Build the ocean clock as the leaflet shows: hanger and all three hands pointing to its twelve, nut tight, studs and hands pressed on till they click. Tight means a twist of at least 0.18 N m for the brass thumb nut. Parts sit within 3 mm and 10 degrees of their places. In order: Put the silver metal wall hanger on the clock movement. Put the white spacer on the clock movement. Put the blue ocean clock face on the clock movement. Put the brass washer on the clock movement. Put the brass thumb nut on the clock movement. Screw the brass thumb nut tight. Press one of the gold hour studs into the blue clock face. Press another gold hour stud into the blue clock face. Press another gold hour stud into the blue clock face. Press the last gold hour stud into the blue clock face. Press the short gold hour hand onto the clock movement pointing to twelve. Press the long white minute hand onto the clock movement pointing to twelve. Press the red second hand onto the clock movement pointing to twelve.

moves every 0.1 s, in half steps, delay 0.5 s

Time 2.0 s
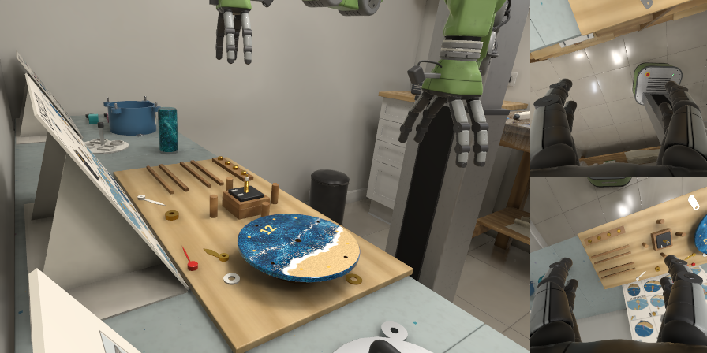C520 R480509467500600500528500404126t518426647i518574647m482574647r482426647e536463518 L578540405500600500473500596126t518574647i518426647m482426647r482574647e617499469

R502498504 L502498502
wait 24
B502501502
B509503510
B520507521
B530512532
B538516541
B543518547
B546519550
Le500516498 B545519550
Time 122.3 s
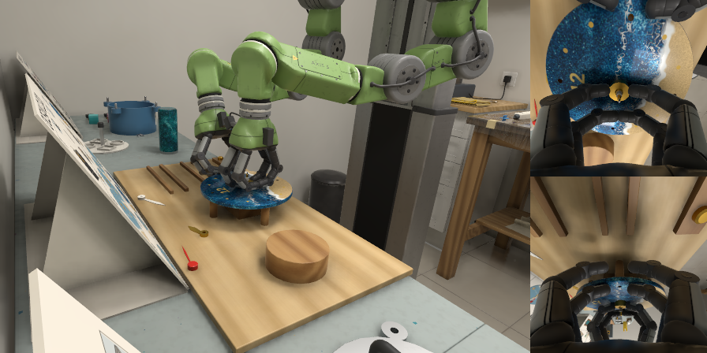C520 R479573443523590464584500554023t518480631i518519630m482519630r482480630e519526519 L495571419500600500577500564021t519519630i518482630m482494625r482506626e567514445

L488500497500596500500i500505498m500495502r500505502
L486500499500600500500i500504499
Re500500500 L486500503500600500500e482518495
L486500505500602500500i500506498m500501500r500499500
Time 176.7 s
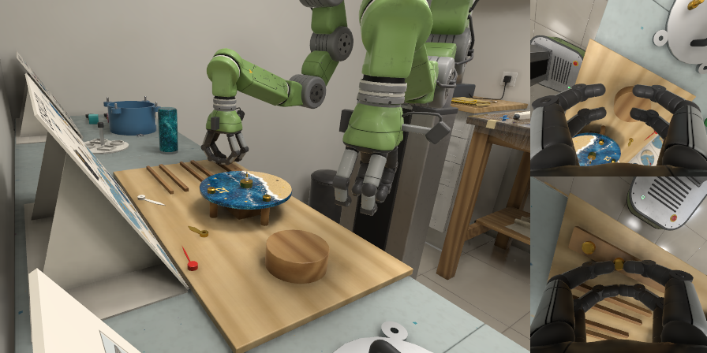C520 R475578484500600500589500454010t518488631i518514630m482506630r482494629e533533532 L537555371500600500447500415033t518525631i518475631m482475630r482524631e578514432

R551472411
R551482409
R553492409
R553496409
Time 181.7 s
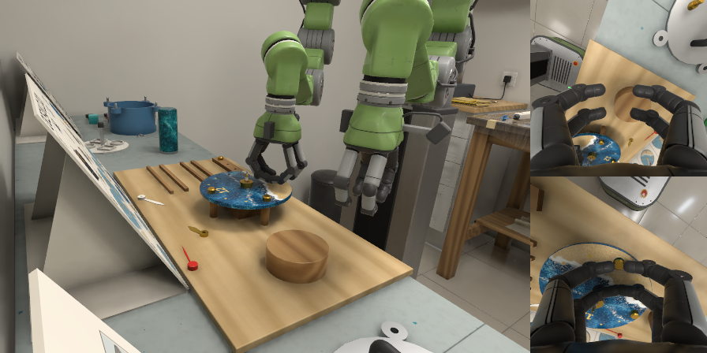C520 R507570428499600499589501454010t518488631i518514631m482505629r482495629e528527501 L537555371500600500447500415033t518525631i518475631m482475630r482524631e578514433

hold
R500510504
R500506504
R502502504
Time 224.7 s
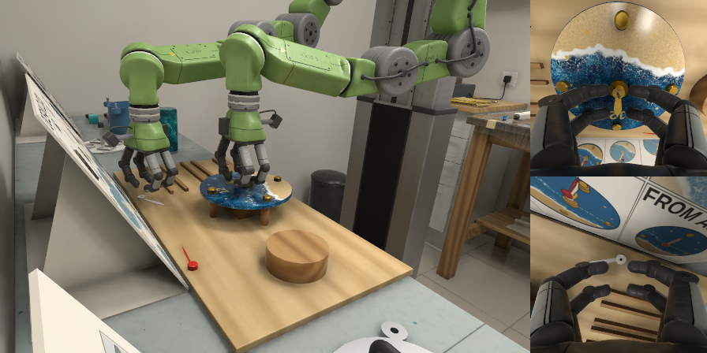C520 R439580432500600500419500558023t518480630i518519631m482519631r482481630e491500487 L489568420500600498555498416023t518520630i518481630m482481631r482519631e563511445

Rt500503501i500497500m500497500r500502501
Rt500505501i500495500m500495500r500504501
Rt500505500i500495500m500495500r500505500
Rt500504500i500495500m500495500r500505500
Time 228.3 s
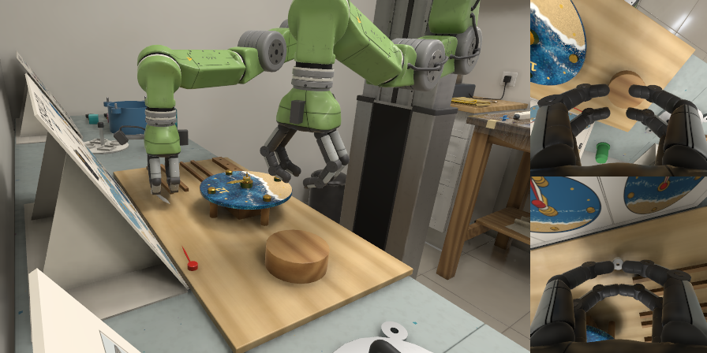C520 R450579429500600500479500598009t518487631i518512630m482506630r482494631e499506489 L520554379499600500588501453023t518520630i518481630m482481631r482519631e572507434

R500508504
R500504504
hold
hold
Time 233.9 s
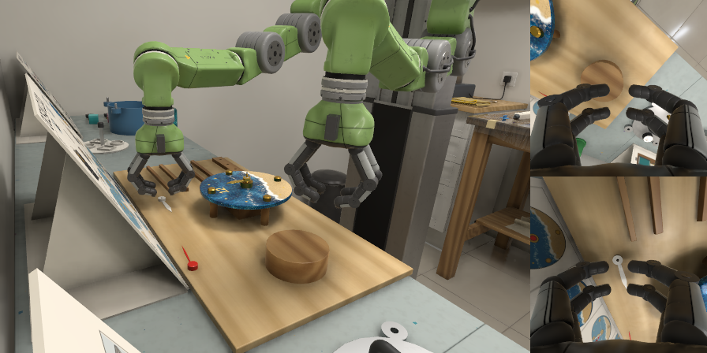C520 R448578425500600500595500530023t518481631i518520631m482519631r482481631e496506485 L524555372500600500591500459023t518520630i518481630m482481631r482519631e573507431

R504528504500486500500t500505500i500497500m500497500r500503500
R502516504t500507500i500495500m500495500r500506500
Ri500495500m500495500
Rt500504500i500495500m500495500r500506500
Rt500503500i500495500m500495500r500506500
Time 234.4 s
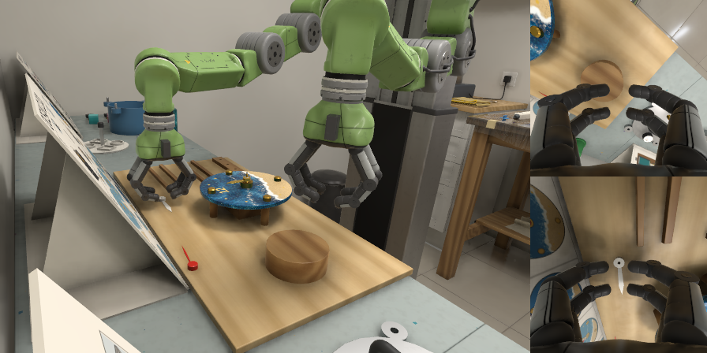C520 R449583425500600500585500552023t518481631i518520631m482519631r482481631e496507485 L524555372500600500591500459023t518520630i518481630m482481631r482519631e573507431

Rt500498500i500499500m500495500r500506500
Rt500497499i500500499m500495499r500506499
Rm500495500r500506500
Rt500502499i500497499m500498499r500502499
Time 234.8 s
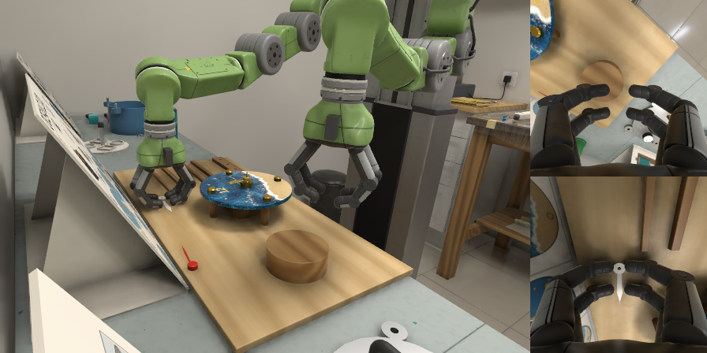C520 R449584425500600500585500552012t518487631i518515631m482514631r482487631e496507485 L524555372500600500591500459023t518520630i518481630m482481631r482519631e573507431

Rt500505498i500494497m500495496r500505496
Rt500506497i500491496m500492494r500508494
Rt500506498i500491496m500491495r500509494
Rm500491495
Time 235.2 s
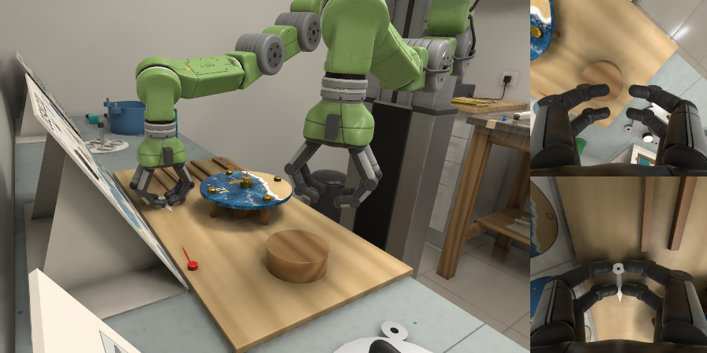C520 R449584425500600500585500552013t518485630i518514631m482510632r482492632e496507485 L524555372500600500591500459023t518520630i518481630m482481631r482519631e573507431

Rt500506497
Ri500491495
hold
hold
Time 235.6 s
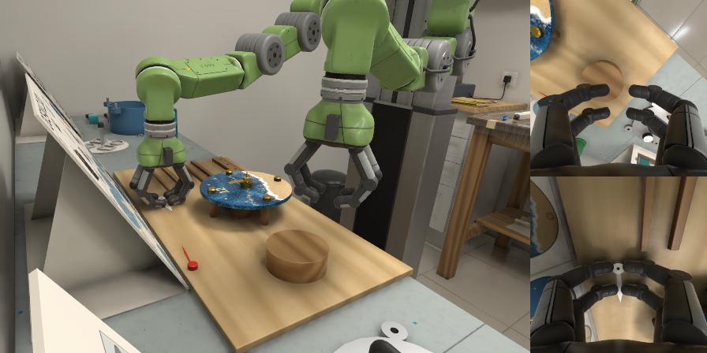C520 R449584425500600500585500552010t518487630i518513630m482510631r482492631e496507485 L524555372500600500591500459023t518520630i518481630m482481631r482519631e573507431

R502496502
R502490502
R500482502
R502476504
R510464503500508500500
R518454501500520500500
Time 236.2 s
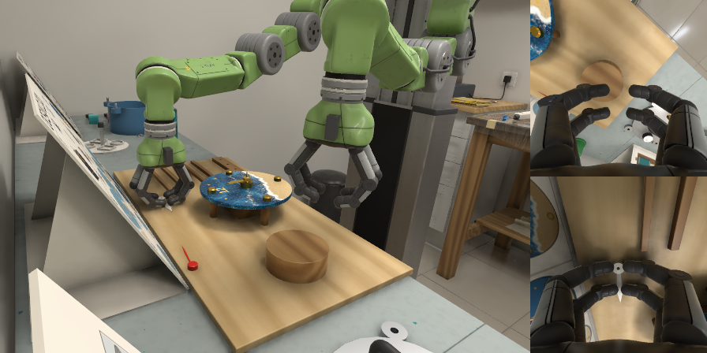C520 R449584425500600500585500552010t519487631i518513631m482510631r482492631e496507484 L524555372500600500591500459023t518520630i518481630m482481631r482519631e573507431

R528446498500542500500
R538444496500562500500
R546446495500572500500
R550452495500574498500
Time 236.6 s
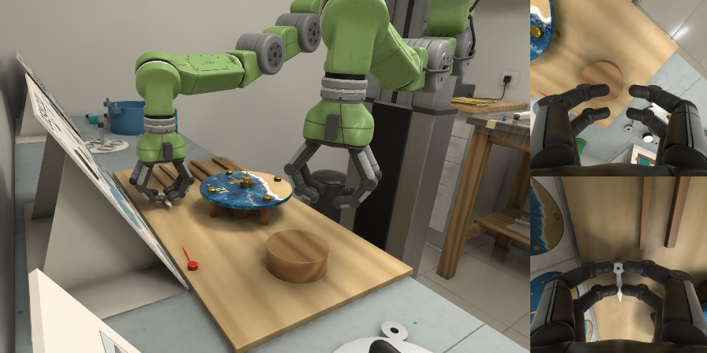C520 R449580425500600500586500552010t519487631i518513631m482510631r482492631e497507485 L524555372500600500591500459023t518520630i518481630m482481631r482519631e573507431

R556462493500574498500
R563472491502572498500
R569484492502572498500
R571494490500574498500
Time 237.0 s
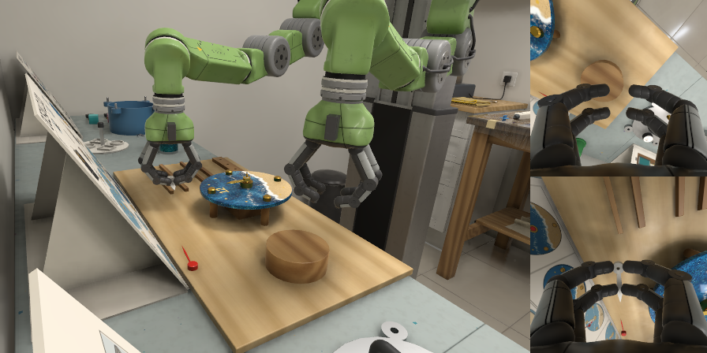C520 R456569424499600499598501518010t519487631i518513631m482510631r482492631e503509487 L524555372500600500591500459023t518520630i518481630m482481631r482519631e573507431

R571498490500574498500
R567500492500568498500
R556500493500552498500
R542500496500534498500
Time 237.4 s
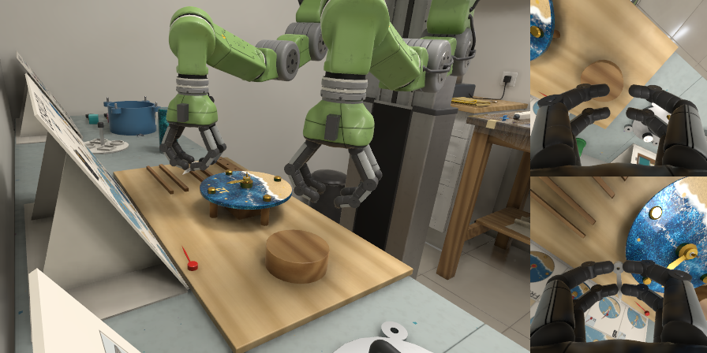C520 R470561422499600500591500457010t519487631i518513631m482510631r482492631e509511488 L524555372500600500591500459023t518520630i518481630m482481631r482519631e573507431

R522500499500516500500
Rt500506496i500490495m500492496r500508496
R502498502
hold
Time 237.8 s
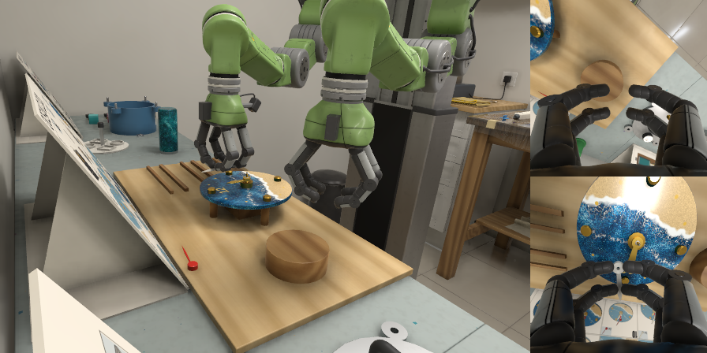C520 R485561419500600500559500419010t519487631i518513631m482510631r482492631e516516488 L524555372500600500591500459023t518520630i518481630m482481631r482519631e573507431

hold
hold
hold
hold
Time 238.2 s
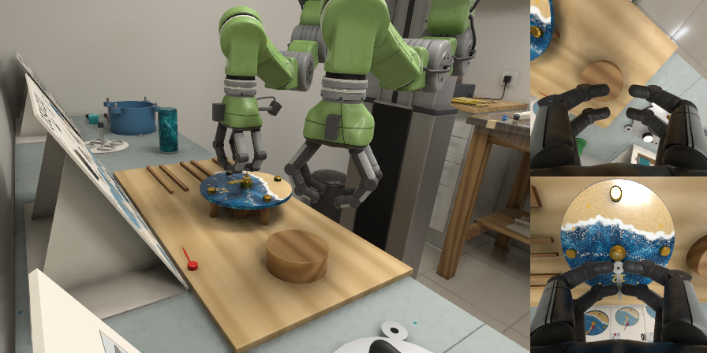C520 R488561419500600500553500415010t519487631i518513631m482510631r482492631e517516488 L524555372500600500591500459023t518520630i518481630m482481631r482519631e573507431

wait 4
R504500506500502498500
R506500508500504498500
R507500510500504498500
R508502508
R506504506502502500500
R502506504
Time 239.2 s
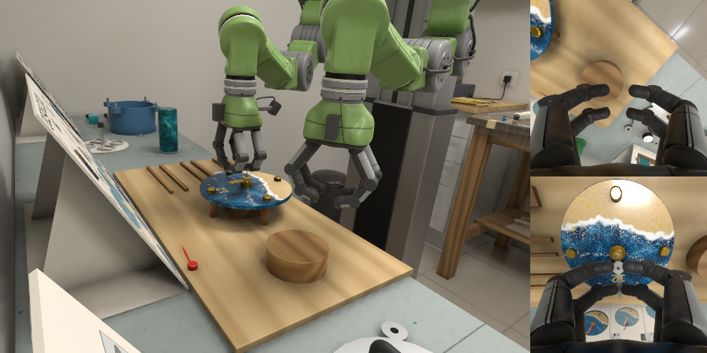C520 R488561419501600500553500415010t519487631i518513631m482510631r482492631e517516489 L524555372500600500591500459023t518520630i518481630m482481631r482519631e573507431

R500506502
R500504502
R502502504498500500500
R502502504
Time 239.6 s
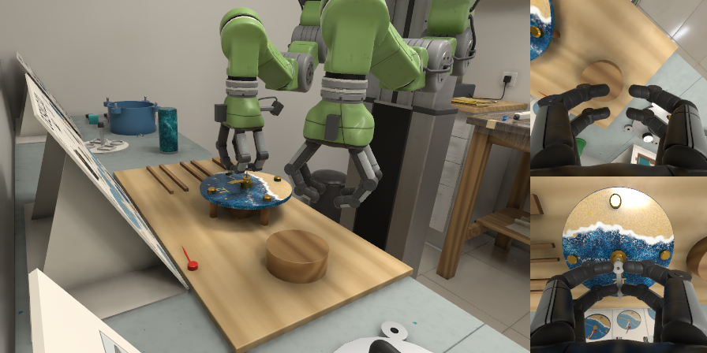C520 R489562420501600501551500414010t519487631i518513631m482510631r482492631e518517489 L524555372500600500591500459023t518520630i518481630m482481631r482519631e573507431

R500502504
R500502502
R500502502
R502504502
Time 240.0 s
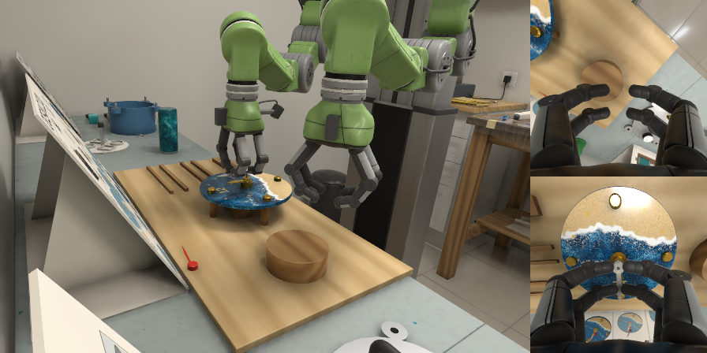C520 R489564420501600500551500414010t519487631i518513631m482510631r482492631e518518490 L524555372500600500591500459023t518520630i518481630m482481631r482519631e573507431

hold
R502504504
hold
R500500502
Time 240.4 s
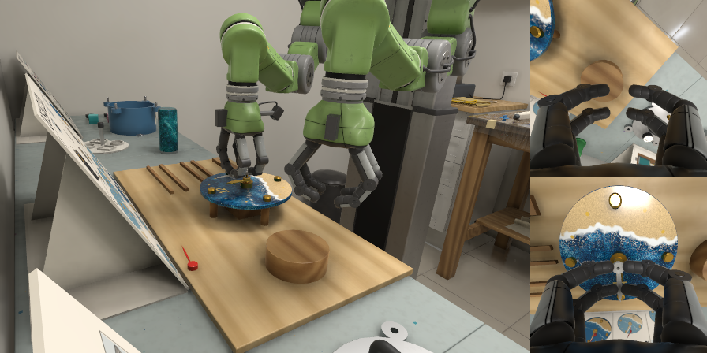C520 R489564420501600500551500414010t519487630i518513631m482510631r482492631e518518490 L524555372500600500591500459023t518520630i518481630m482481631r482519631e573507431

hold
hold
Ri500490494m500492497
hold
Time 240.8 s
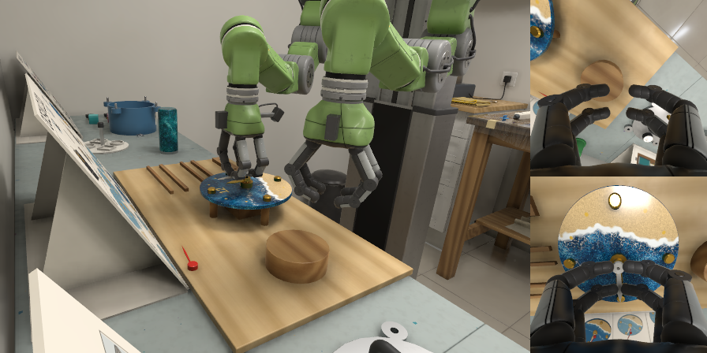C520 R489565420501600500551500414010t519487630i518513631m482510631r482492631e518518490 L524555372500600500591500459023t518520630i518481630m482481631r482519631e573507431

hold
R500500502t500510493i500485490m500488492r500513492
R500504502t500514490i500479486m500482488r500519487
R500506504i500479485m500481487
R500506504r500520486
R500510504
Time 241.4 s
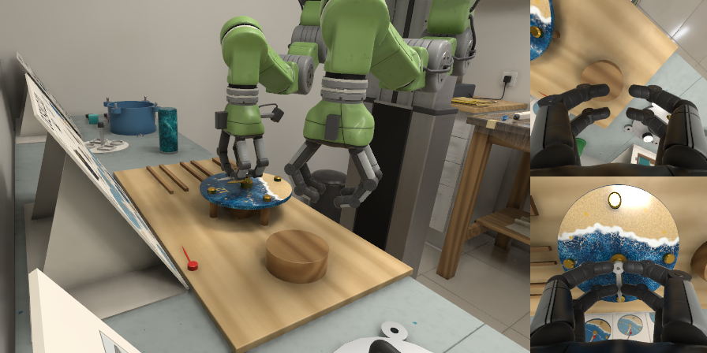C520 R489565420501600500551500414010t519487630i518513631m482510632r482491632e518518490 L524555372500600500591500459023t518520630i518481630m482481631r482519631e573507431

R500512504
R500516504
R500518504
R500518504
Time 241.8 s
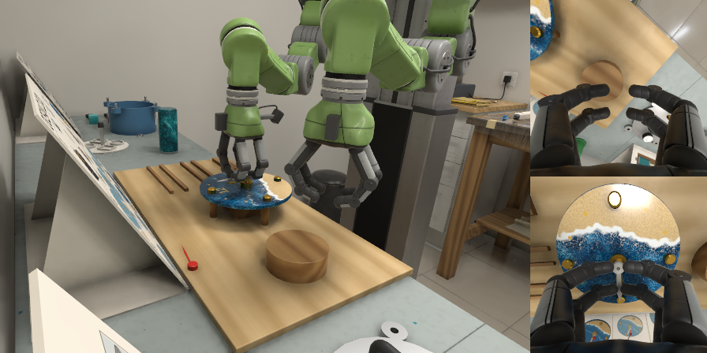C520 R489566420501600500551500414010t519487630i518513630m482510632r482491632e518519490 L524555372500600500591500459023t518520630i518481630m482481631r482519631e573507431

hold
R500510504t500513493i500480488m500480485r500521484
R500506504
R500502504
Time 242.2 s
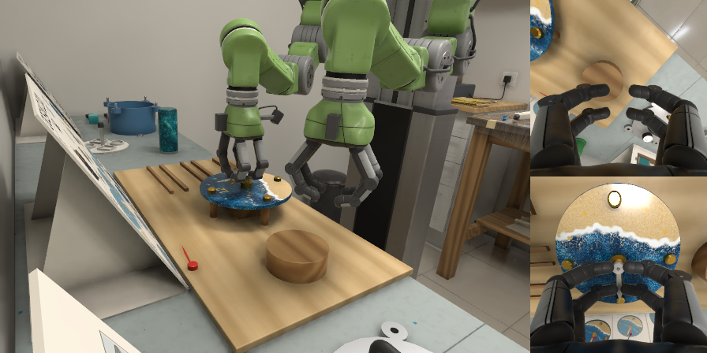C520 R489566420501600500551499414010t519487629i518513630m482510631r482491632e518519490 L525555373500600500591500459023t518520630i518481630m482481631r482519631e573507431

R500500504
R500498504
hold
R500500502
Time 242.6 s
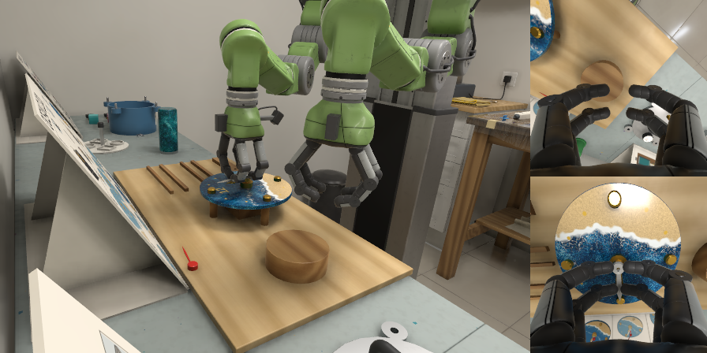C520 R489566420501600500551499414010t519487629i518513630m482510631r482491632e518519490 L524555372500600500591500459023t518520630i518481630m482481631r482519631e573507431

hold
R500498502
hold
hold
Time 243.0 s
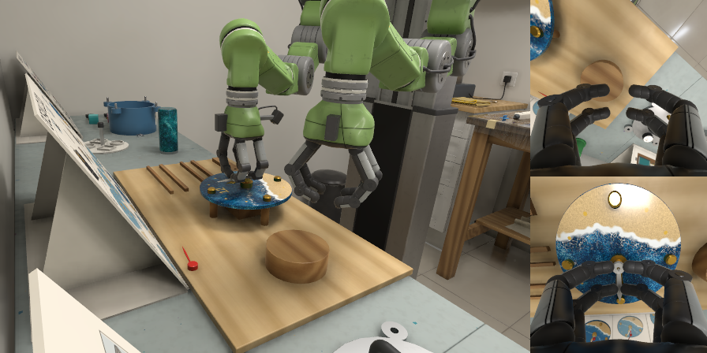C520 R489566420501600500551500414010t519487630i518513630m482510631r482491632e518519490 L524555372500600500591500459023t518520630i518481630m482481631r482519631e573507431

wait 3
Rt499513491i500479486m500480486r500520485
hold
Rt500513492i500480487m500481487r500519486
Rt500507496i500490494m500490494r500510494
Rt501500500i500500501m500499500r500501500
Rt500499500i500501500m500501500r500499500
Rt500498500i500502500m500502500r500498500
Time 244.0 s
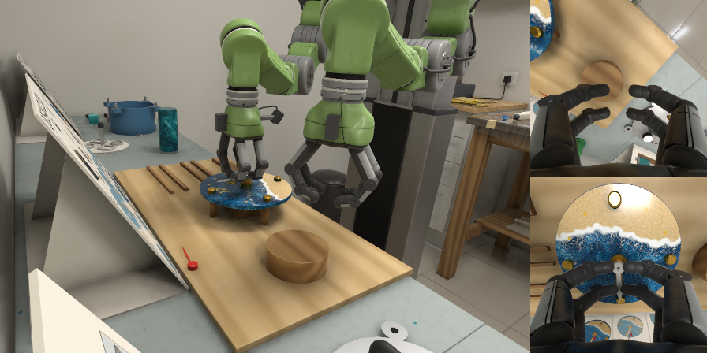C520 R489566420501600500551500414010t519487630i518513630m482510631r482491632e518519490 L524555372500600500591500459023t518520630i518481630m482481631r482519631e573507431

Rt500497500i500503500m500503500r500497500
Rt500496500i500504500m500504500r500496500
Rt500495500i500506500m500508500r500490500
Rt500497500i500504500m500507499r500492499
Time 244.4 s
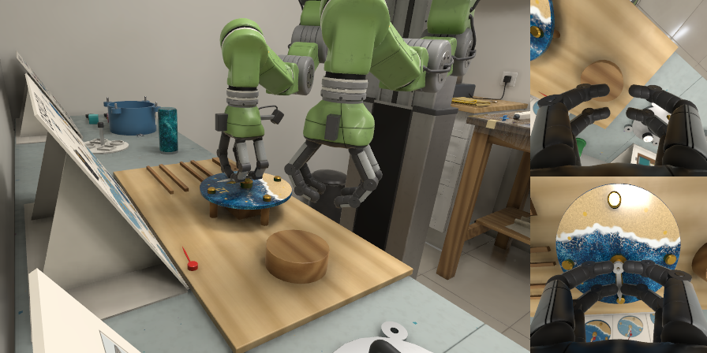C520 R489566420501600500551500414010t519487630i518513631m482510632r482491632e518519490 L524555372500600500591500459023t518520630i518481630m482481631r482519631e573507431

Ri500502500
hold
hold
hold
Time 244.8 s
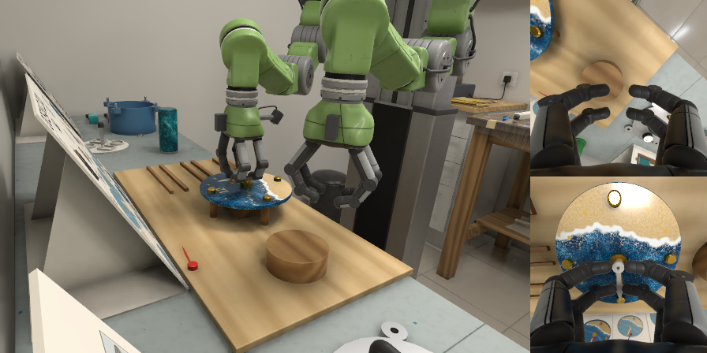C520 R489566420501600500551500414017t519483630i518517631m482513632r482488632e518519490 L524555372500600500591500459023t518520630i518481630m482481631r482519631e573507431

hold
L482506503500476500500
L464514500500450500500
L454520500500438500500
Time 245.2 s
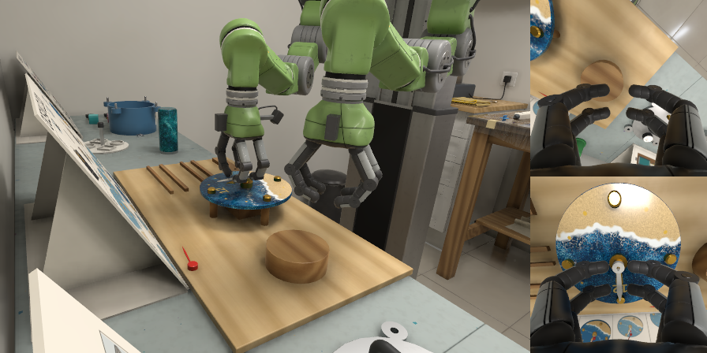C520 R489566420501600500551500414023t519481630i518519631m482519631r482481631e518519490 L524555372500600500591500459023t518520630i518481630m482481631r482519631e573507431

L452520499498434502500
L452522499498432502500
R502498504 L452520499498432502500
L452520499500434502500
L452520501500434502500
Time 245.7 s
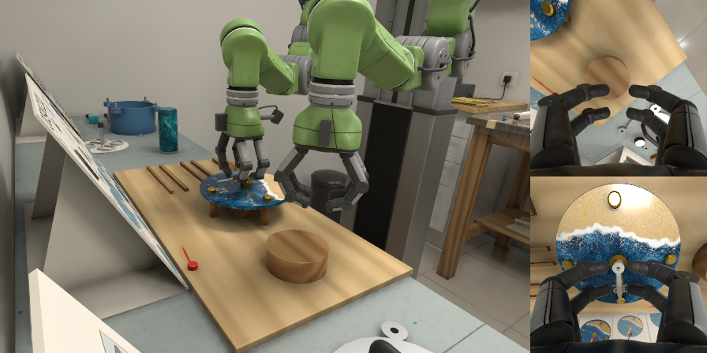C520 R489566420501600500551500414023t519481630i518519631m482519631r482481631e518519490 L518558372501600500599500488023t518520630i518481630m482481631r482519631e569505429

L452520499498432502500
L452522499498432502500
L452522499498432502500e463494482
Re498500498 L452520499498432502500e461506482
